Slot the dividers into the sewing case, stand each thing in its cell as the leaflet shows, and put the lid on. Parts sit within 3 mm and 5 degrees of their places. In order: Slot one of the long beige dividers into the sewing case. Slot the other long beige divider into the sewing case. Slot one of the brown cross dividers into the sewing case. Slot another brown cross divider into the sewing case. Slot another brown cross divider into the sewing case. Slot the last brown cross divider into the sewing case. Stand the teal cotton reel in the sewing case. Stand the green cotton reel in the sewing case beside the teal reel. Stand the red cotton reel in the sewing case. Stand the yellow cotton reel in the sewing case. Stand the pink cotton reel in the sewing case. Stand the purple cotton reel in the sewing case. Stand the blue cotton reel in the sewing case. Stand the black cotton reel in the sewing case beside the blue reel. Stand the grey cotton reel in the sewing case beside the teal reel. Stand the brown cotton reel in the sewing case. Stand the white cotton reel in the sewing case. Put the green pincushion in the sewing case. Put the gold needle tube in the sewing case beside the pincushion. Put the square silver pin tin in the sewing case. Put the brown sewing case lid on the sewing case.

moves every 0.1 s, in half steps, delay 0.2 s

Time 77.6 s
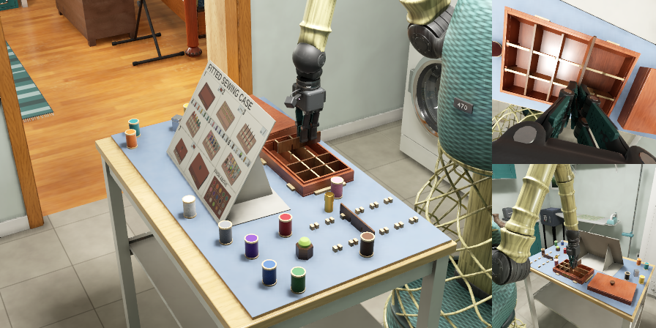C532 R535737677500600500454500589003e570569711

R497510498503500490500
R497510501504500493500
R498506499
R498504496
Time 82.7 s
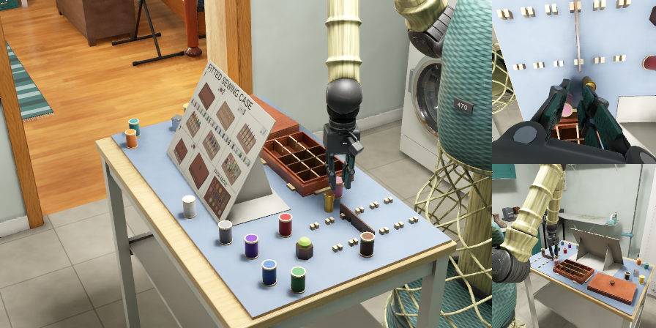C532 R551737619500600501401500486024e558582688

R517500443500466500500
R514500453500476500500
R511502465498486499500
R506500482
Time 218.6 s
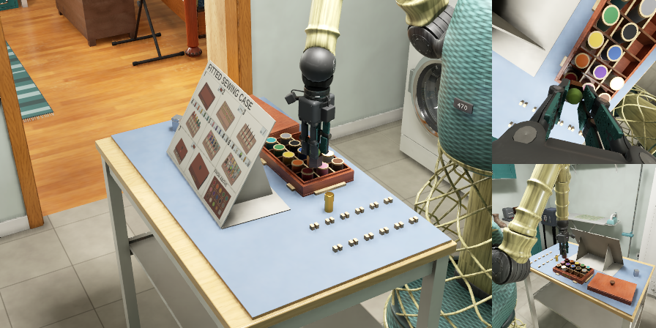C532 R538727645500600499573501568026e564572708

R518504603503502499500e522484562
R514514590e514490543
R509524571502502501500e505496519
R505530538e493504489
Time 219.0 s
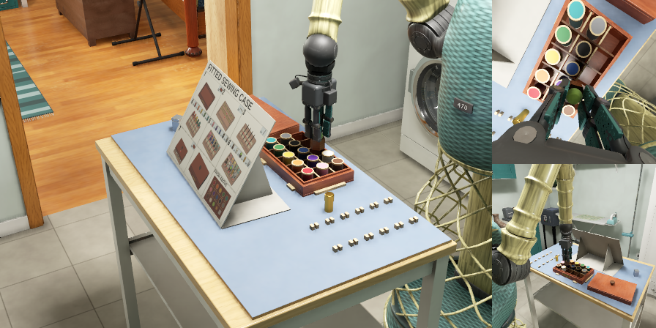C532 R542728667500600499574501567026e569568724

R503532511e486508469
R498520499e490506473
Re498502487
hold
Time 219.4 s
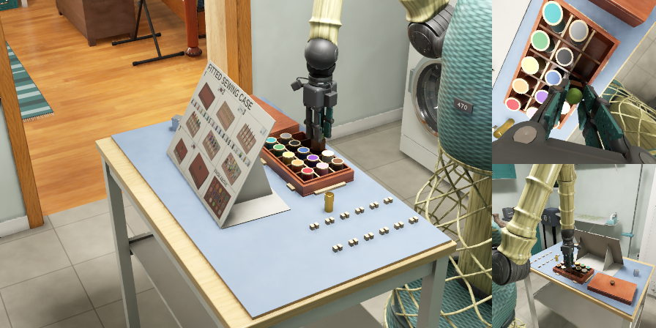C532 R543734675500600499575501566026e568568724

hold
R501500498
hold
hold
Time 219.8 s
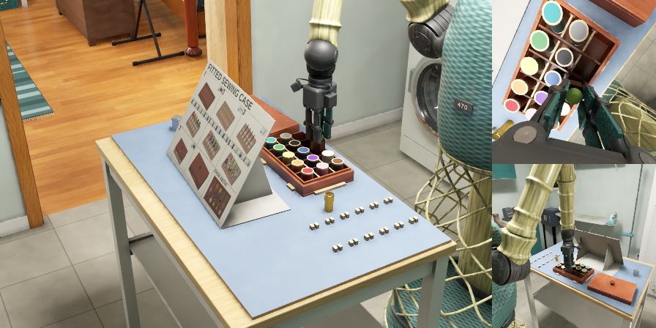C532 R543734675500600499575501566026e568569723

hold
R501502498
R502506497
R501506498501502498500
R500506500
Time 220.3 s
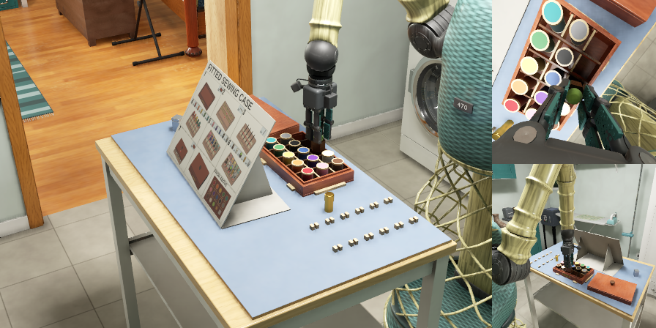C532 R543734675500600499575501566026e568569722

R500510500500500500500
R501512498
R501508498
R500502500
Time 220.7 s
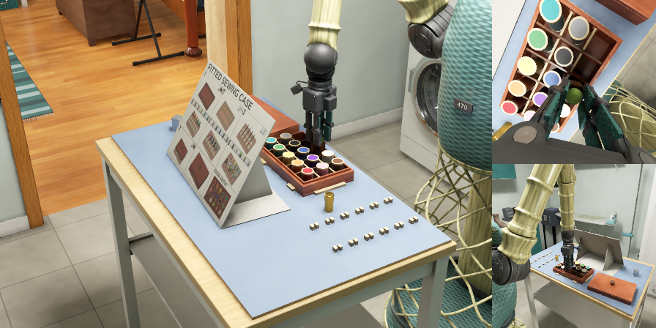C532 R543736675501600500575500566026e566570720

hold
hold
R501506498500514500500
R501512498500528500500
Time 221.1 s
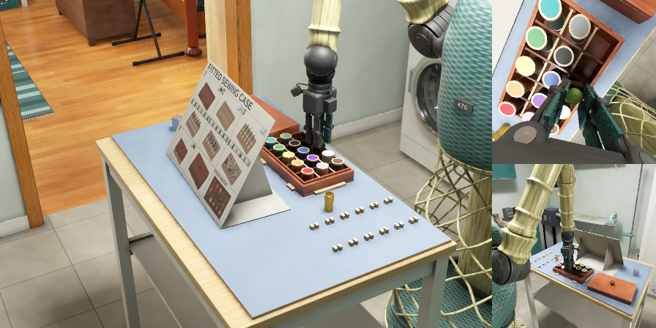C532 R543737674500600500575500566026e566570718

R500516500500532500500
R500516500500528500500
R500518500500516500500
R501520498
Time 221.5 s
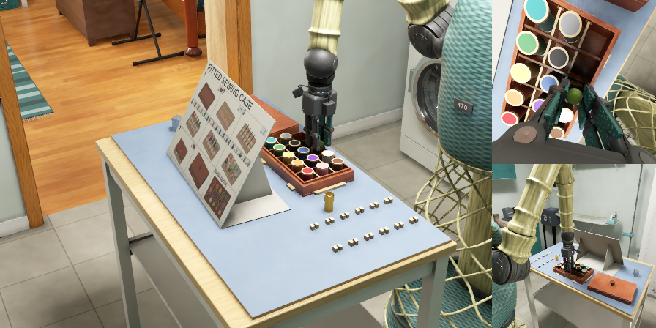C532 R543740674501600500585500553026e566571713

R501514498
R500508500
hold
hold
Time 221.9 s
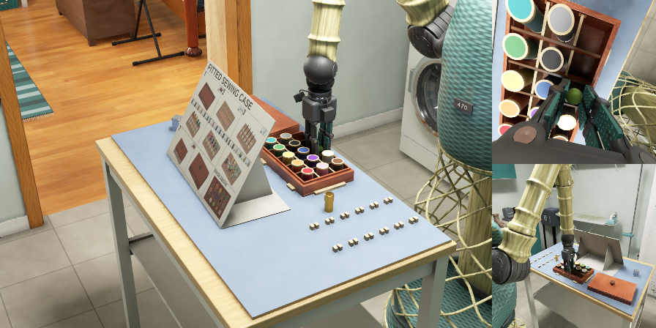C532 R543744674501600500588499547026e565572707

hold
hold
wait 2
R500500500500500500508
hold
